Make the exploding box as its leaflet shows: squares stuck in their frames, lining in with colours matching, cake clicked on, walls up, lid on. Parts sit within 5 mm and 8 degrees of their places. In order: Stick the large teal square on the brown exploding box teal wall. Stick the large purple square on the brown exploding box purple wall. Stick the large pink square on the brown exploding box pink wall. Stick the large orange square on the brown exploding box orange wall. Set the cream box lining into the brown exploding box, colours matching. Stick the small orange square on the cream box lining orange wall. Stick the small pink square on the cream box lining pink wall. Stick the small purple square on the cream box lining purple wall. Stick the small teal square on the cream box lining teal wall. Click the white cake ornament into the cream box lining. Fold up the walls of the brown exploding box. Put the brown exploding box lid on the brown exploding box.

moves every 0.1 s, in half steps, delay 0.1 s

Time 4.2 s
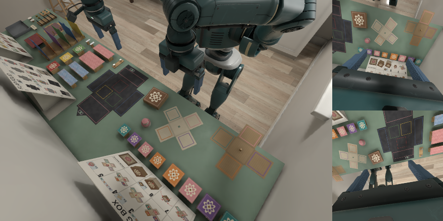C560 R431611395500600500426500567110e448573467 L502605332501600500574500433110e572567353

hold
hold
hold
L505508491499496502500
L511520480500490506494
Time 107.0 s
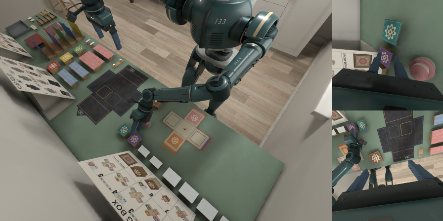C560 R431611395500600500426500567110e448573466 L442698330454572448548569554034e538635346

L491514489
L495506496499500502490
L500500500
L501498503500500500484
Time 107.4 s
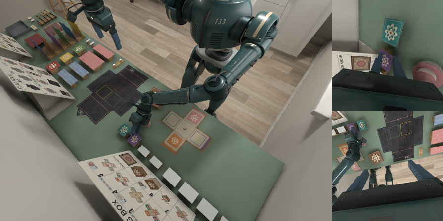C560 R431611395500600500426500567110e448573466 L440700328454572448548570554025e537638348

L503496503
hold
L500498500
L502498501500500500488
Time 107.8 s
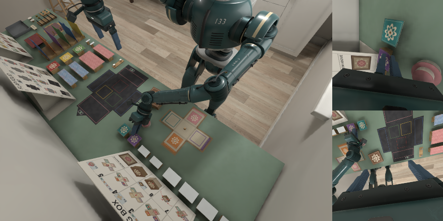C560 R431611395500600500426500567110e448573466 L441700328454572448548569554012e537637348

hold
hold
hold
hold
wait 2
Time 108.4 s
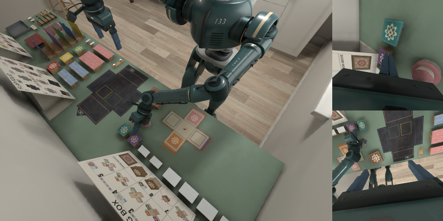C560 R431611395500600500426500567110e448573466 L441699329454572448548570554000e537637348

hold
L500498500506500506500
L503498499514500515500
L503496499517500518500
L503494499517500518500
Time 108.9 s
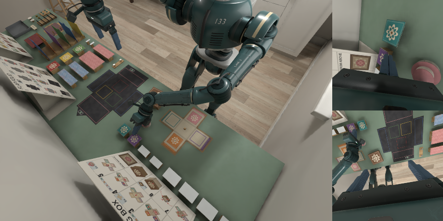C560 R431611395500600500426500567110e448573466 L441699328449572453543569558000e540638345

L503488499512500514500
L503480499508500509500
L502468501499500502500
L503450503492500498500
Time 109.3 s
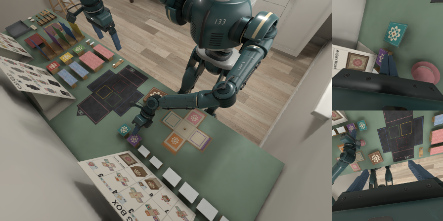C560 R431612395500600500426500567110e448573466 L441699328443571460537566565000e545639342

L505436510488500492500
L513450513488498486500
L534452517492500487500
L562458516497500491500
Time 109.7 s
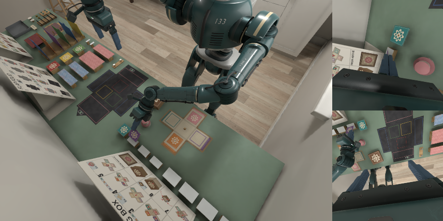C560 R431611395500600500426500567110e448573466 L444686330448572454542569559000e544632341

L589478506501500492500
L603502493502498492500
L607514486502498492500
L608514485501500492500e585488464
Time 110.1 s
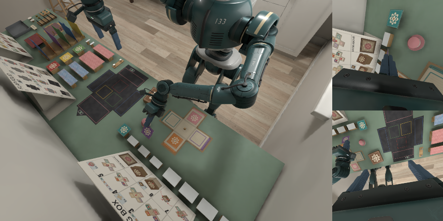C560 R431611395500600500426500567110e448573466 L463683331452574454545566560000e556627333

L610514485501500492500e588486470
L610516485502500492500
L611516483502498492500
L610516485502498492500
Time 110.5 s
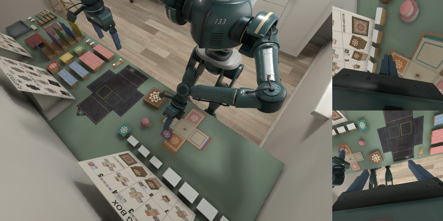C560 R431611395500600500426500567110e448573466 L486686328455577454549564560000e576625327

L610514485502500492500
L610516485502500492500
L597518487502500492500
L581524490e572500511
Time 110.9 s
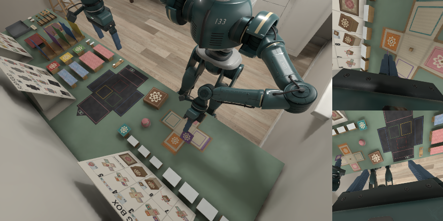C560 R431611395500600500426500567110e448573466 L509689325459580455552560561000e597625325

L552528494499500496500
L524526497
L507518498
hold
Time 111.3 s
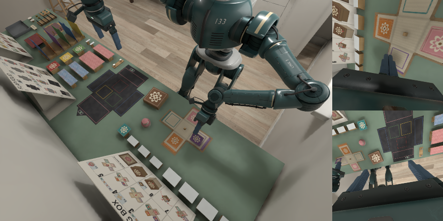C560 R431611395500600500426500567110e448573466 L519694324461581456553559561000e608626327

hold
hold
hold
L502510507500498500500
L503520511
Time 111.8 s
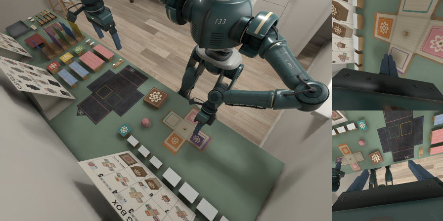C560 R431611395500600500426500567110e448573466 L519694324461581455553559561000e608626327

L503520509
L501514503
hold
L501502503
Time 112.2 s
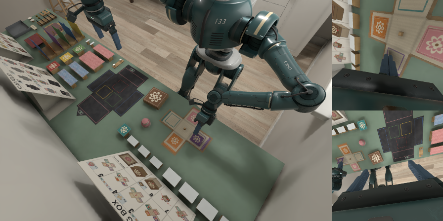C560 R431611395500600500426500567110e448573466 L519698326462581455553559561000e607628327

L504504506503498497500
L508508509508498494500
L508514509511500491500
L510518509512500489500
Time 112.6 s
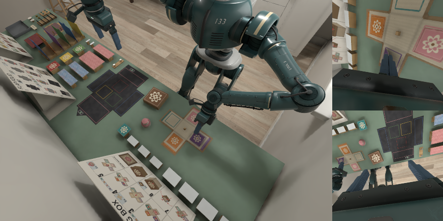C560 R431611395500600500426500567110e448573466 L520699327464584458554555564000e607628327

L508522509514500488500
L506524508514500488500
L503520503511500491500
L501514503508500494500
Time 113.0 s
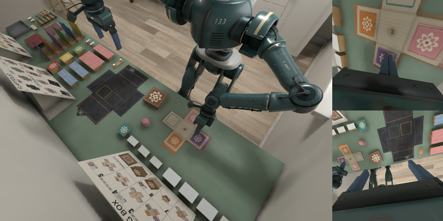C560 R431611395500600500426500567110e448573466 L522704329472590467558544569000e605628326

L500508500
L498504499503500497513
L497502495506500494500
L494498492512500489500
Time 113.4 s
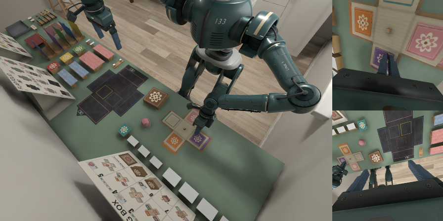C560 R431611395500600500426500567110e448573466 L522706329475592470559539570011e603628326

L495496496517500487500
L497500501517500487500e480484496
L501502503517500487500
L501502503517500487505
